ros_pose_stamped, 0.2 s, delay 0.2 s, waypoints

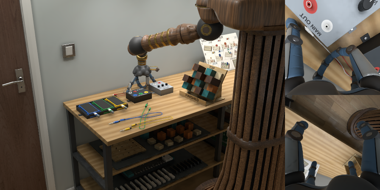R 412 -497 283, 0 0 -100, 0 100 0, 195, tips 0 -110 179, 109 0 179, 0 109 179, -109 0 179. L 790 315 14, 0 0 -100, -95 -31 0, 0, tips 0 8 164, 134 0 168, 0 -8 164, -132 0 168. Base. Camera -1331 1165 938, 85 -34 -39, -38 -93 -1
right_pose: {position: {x: 0.4116, y: -0.4968, z: 0.2828}, orientation: {x: 0.000, y: -1.000, z: 0.000, w: 0.001}}
right_gripper: {position: 0.1954}
right_thumb: {thumb_x: 0.0000, thumb_y: -0.1096, thumb_z: 0.1789}
right_index: {index_x: 0.1095, index_y: 0.0000, index_z: 0.1790}
right_middle: {middle_x: 0.0000, middle_y: 0.1094, middle_z: 0.1790}
right_ring: {ring_x: -0.1094, ring_y: 0.0000, ring_z: 0.1790}
left_pose: {position: {x: 0.7904, y: 0.3154, z: 0.0137}, orientation: {x: -0.808, y: 0.589, z: 0.001, w: 0.001}}
left_gripper: {position: 0.0000}
left_thumb: {thumb_x: 0.0000, thumb_y: 0.0077, thumb_z: 0.1640}
left_index: {index_x: 0.1340, index_y: -0.0003, index_z: 0.1675}
left_middle: {middle_x: -0.0002, middle_y: -0.0084, middle_z: 0.1641}
left_ring: {ring_x: -0.1321, ring_y: 0.0001, ring_z: 0.1684}
base: {forward: 0.0000, left: 0.0000, turn_left: 0.000}

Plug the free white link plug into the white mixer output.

right_pose: {position: {x: 0.4110, y: -0.4965, z: 0.2831}, orientation: {x: 0.000, y: -1.000, z: 0.000, w: 0.000}}
right_index: {index_x: 0.1094, index_y: 0.0000, index_z: 0.1790}
left_pose: {position: {x: 0.8076, y: 0.3232, z: 0.0293}, orientation: {x: -0.780, y: 0.626, z: -0.002, w: 0.002}}
left_thumb: {thumb_x: 0.0000, thumb_y: 0.0039, thumb_z: 0.1613}
left_index: {index_x: 0.1387, index_y: -0.0003, index_z: 0.1636}
left_middle: {middle_x: -0.0002, middle_y: -0.0031, middle_z: 0.1604}
left_ring: {ring_x: -0.1316, ring_y: 0.0000, ring_z: 0.1687}
base: {forward: -0.0001, left: -0.0001, turn_left: 0.000}
